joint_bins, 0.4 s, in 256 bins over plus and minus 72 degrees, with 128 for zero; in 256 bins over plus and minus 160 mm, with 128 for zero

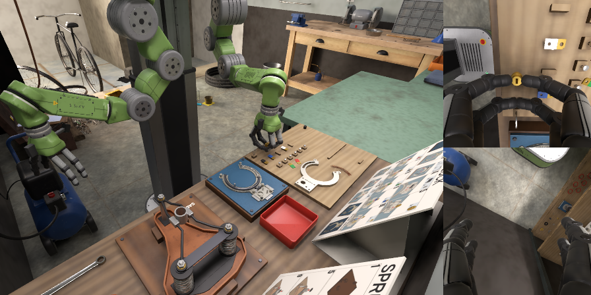R joints 92 -31 66 82 110 159 -12, 69 -525 845, 0 0 -100, 87 50 0, 126, tips 18 -74 147, 18 74 147, -18 74 147, -18 -74 147. L joints -20 -41 91 53 133 130 -27, 405 79 828, 0 0 -100, 100 -1 0, 11, tips 18 12 131, 18 -14 131, -18 -6 130, -18 6 130. Torso joints 667. Base. Camera 838 -564 1365, -59 57 -58, 69 72 1

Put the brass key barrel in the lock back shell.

128 128 128 128 128 128 128 255 128 128 128 128 128 128 128 128 128 128 128 128 118 158 123 107 122 136 132 0 128 128 128 128 128 128 128 128 128 128 128 128 128 128 128 128
